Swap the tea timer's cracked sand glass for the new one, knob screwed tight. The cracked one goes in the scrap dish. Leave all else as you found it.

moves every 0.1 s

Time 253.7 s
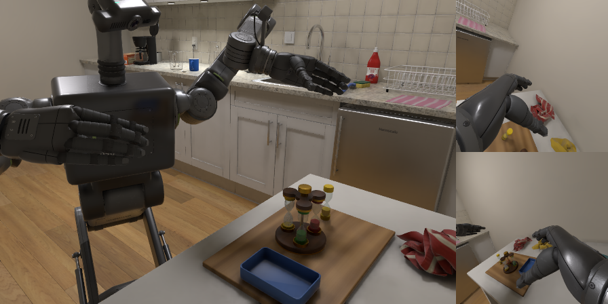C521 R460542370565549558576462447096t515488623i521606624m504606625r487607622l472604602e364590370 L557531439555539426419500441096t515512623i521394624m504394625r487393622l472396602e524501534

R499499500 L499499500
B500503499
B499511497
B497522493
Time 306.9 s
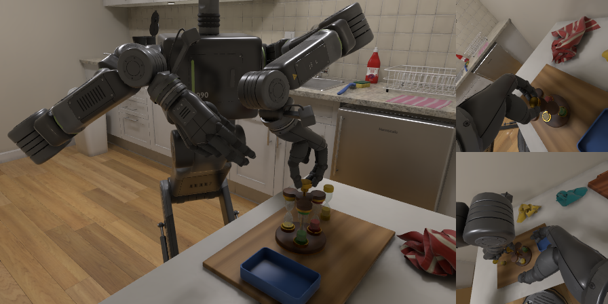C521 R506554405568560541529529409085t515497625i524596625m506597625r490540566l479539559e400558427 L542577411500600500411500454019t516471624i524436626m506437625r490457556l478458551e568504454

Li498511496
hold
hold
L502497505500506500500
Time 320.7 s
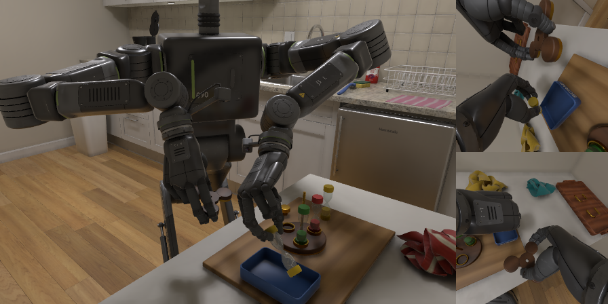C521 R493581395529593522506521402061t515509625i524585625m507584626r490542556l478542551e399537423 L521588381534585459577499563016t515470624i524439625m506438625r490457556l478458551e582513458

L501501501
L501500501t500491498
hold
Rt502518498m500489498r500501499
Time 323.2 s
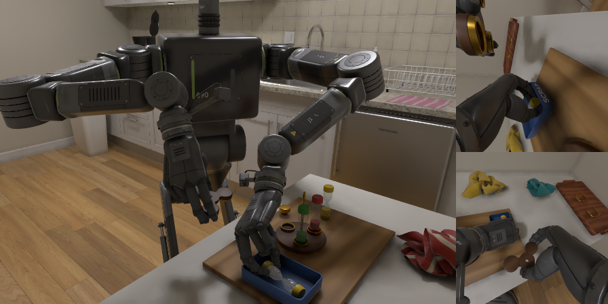C521 R492581395529593522506521402061t516509625i524585625m507584626r490543556l478542551e399538423 L520608382534584457577500563020t514473625i523437625m506438624r490457556l478458551e581529456

Lt500501499i500497500m500497500
Rt499518498 Lt500502500i500497500m500497500
Lt500503500i500496500m500497500
hold
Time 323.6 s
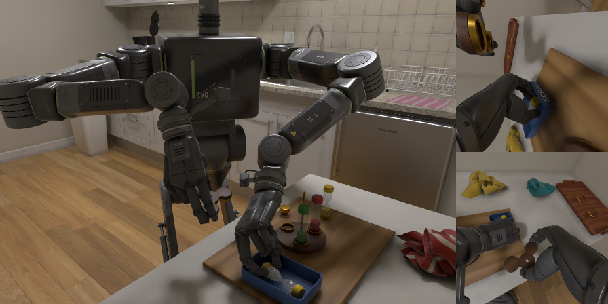C521 R493581395529593522506521402061t514509624i524585625m507584626r490543556l478542551e399538423 L520608382534584458577500563025t514474625i523433625m506435624r490457556l478458551e581529456

hold
hold
L501497501
L501493501
Rt502518498 L500486501t501500500r500500503l501502502
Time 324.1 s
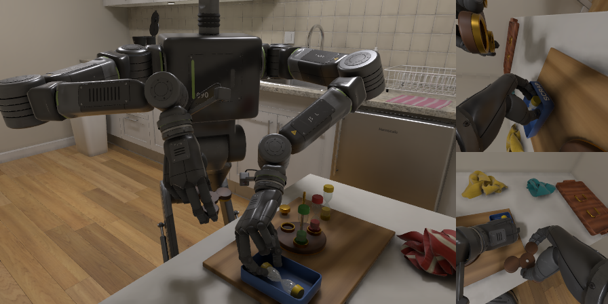C521 R492581395529593522506521402061t514509624i524585625m507584626r490543556l478542551e399538423 L521607382534584458577500563028t514476625i523432625m506434624r490457556l478458551e581529456

L500480501t501499500m500499501r500501504l500501503
L502471504r500502507l500502506
L505462511500498500500m501499501l500501504e507470506
L510456521500495500500r500499503
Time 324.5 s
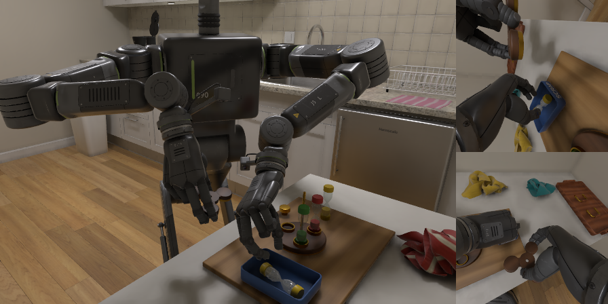C521 R492581395529593522506521402061t515509624i524585625m507584626r490543556l478542551e398538423 L521596384535584458577500564028t515475625i523432625m506433625r490459563l478460557e583520457

L517456534501492500500r500500502l501500502
L522461543501490501500r500500502
L527468549501488501500r500501502e527476526
L531476551502487501500l500500501e527480528
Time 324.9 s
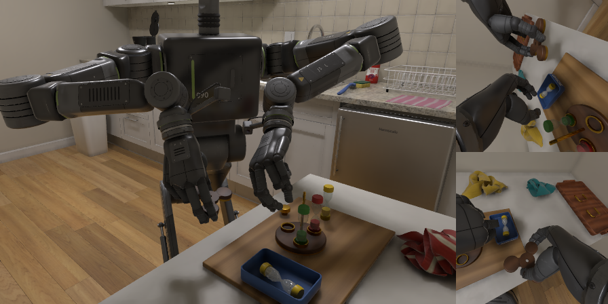C521 R493581395529593522506521402061t515509624i524585625m507584626r490543556l478542551e398538423 L529580401539584463568501574028t515475625i523432625m507432626r490459565l479461558e594509467

L534484552502486501500e528486530
L537491552502486501500e529494532
L539499551502486500500e529501532
L540506547502486500500e527505532
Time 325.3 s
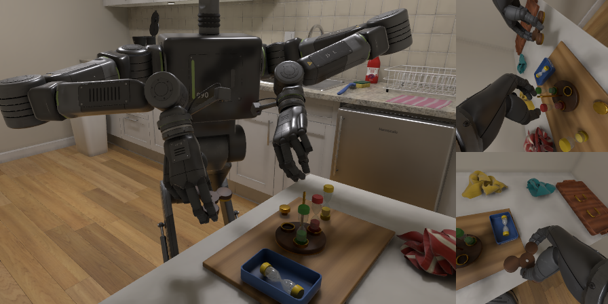C521 R493581395530593522506521402060t515509624i524585625m507584626r490543556l478542551e399538423 L544576423544586473552501585028t515475625i523432625m507432626r490460566l478461559e606505481

L539515540501487501500e525512531
L533518529501489501500e521515526
L522515516501493500500
L511511507501496500500
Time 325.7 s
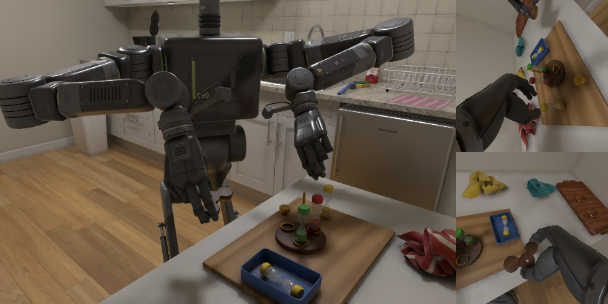C521 R493581395529593522506521402060t515509624i524585625m507584626r490543556l478542551e399538422 L556581435546587480539501592028t515475625i523432625m507432626r490460566l478461559e614511492

L504505502
L501502501
hold
L500500501
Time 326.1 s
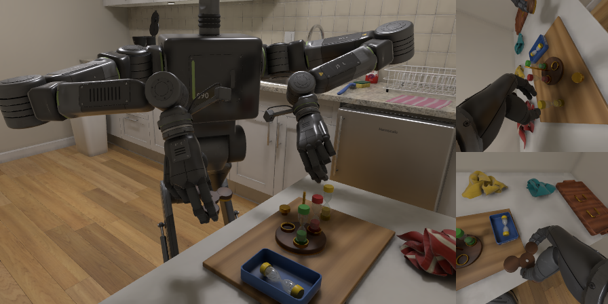C521 R493581395529593522506521402060t515509624i524585625m507584626r490543556l478542551e399538422 L558584436546587481537500593028t515475625i523432625m507432626r490460566l478461559e615512492

hold
hold
L501505500500500499500t500502500i501498500m500497500
L503512499t500504500i501497500m500496500
L506515498i500497500
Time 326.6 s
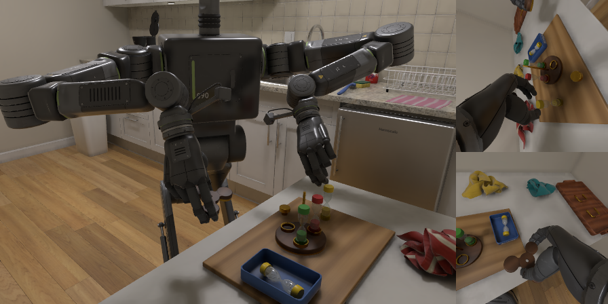C521 R493581395529593522506521402060t515509624i524585625m507584626r490543556l478542551e399538422 L559587436547586482537499593032t515477625i524430625m507430626r490460566l478461559e615514491

L507514497
L506511498
L505509499
hold
